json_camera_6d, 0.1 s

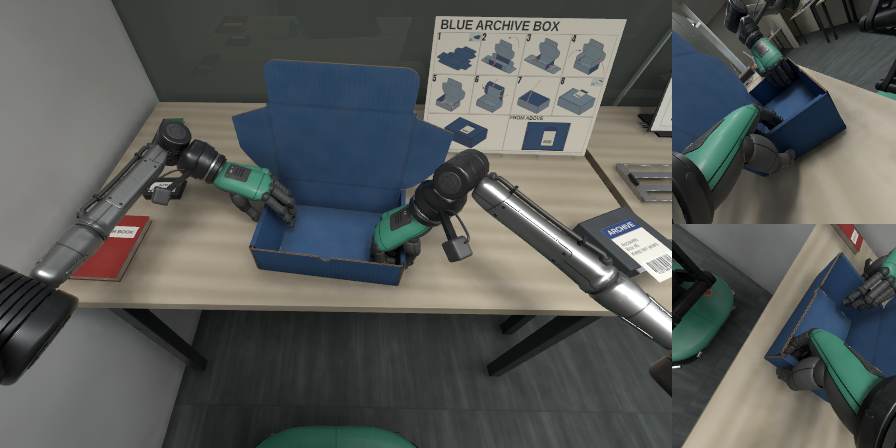R 123 74 581, 30 60 74, -95 11 29, 6, tips 16 46 123, 22 66 124, 4 67 124, -13 65 122, -28 66 109. L -132 -7 637, 27 63 73, -95 5 31, 38, tips 16 -33 124, 21 -89 127, 4 -83 126, -16 -66 121, -32 -65 113. Base. Head 0 45. Camera 1293, 0 -62 -79
{"right": {"position": [0.123, 0.074, 0.581], "rotation": [-0.091, 0.790, -0.606, -0.951, 0.112, 0.289], "gripper": 0.006, "thumb": [0.016, 0.046, 0.123], "index": [0.022, 0.066, 0.124], "middle": [0.004, 0.067, 0.124], "ring": [-0.013, 0.065, 0.122], "little": [-0.028, 0.066, 0.109]}, "left": {"position": [-0.132, -0.007, 0.637], "rotation": [-0.163, 0.775, -0.611, -0.948, 0.047, 0.313], "gripper": 0.038, "thumb": [0.016, -0.033, 0.124], "index": [0.021, -0.089, 0.127], "middle": [0.004, -0.083, 0.126], "ring": [-0.016, -0.066, 0.121], "little": [-0.032, -0.065, 0.113]}, "base": [0.000, 0.000, 0.000], "head": [0.000, 0.784]}

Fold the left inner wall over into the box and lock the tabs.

{"right": {"position": [0.124, 0.076, 0.582], "rotation": [-0.090, 0.787, -0.610, -0.949, 0.118, 0.293], "gripper": 0.000, "thumb": [0.016, 0.066, 0.112], "index": [0.021, 0.052, 0.120], "middle": [0.004, 0.064, 0.124], "ring": [-0.012, 0.062, 0.120], "little": [-0.028, 0.066, 0.109]}, "left": {"position": [-0.133, -0.007, 0.638], "rotation": [-0.146, 0.774, -0.616, -0.958, 0.045, 0.283], "gripper": 0.042, "thumb": [0.015, -0.028, 0.124], "index": [0.021, -0.093, 0.125], "middle": [0.004, -0.077, 0.125], "ring": [-0.012, -0.068, 0.122], "little": [-0.028, -0.051, 0.110]}, "base": [0.000, 0.000, 0.000], "head": [0.003, 0.783]}
